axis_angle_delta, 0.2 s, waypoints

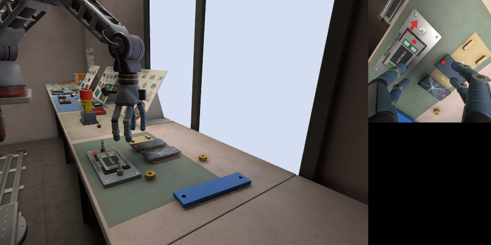R 603 -620 85, 0 -1 -100, 72 69 0, 91, tips 18 -55 147, 18 53 147, -18 52 147, -18 -53 147. Base. Camera 377 -1211 290, 57 78 -27, 81 -59 3

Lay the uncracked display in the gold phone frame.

position: 4.4 1.8 -0.2; rotation: 0.00 0.00 1.00 25.5; gripper: 7.7; thumb: 0.0 0.6 0.0; index: 0.0 -1.0 -0.3; middle: 0.0 -1.1 -0.4; ring: 0.0 1.1 -0.3
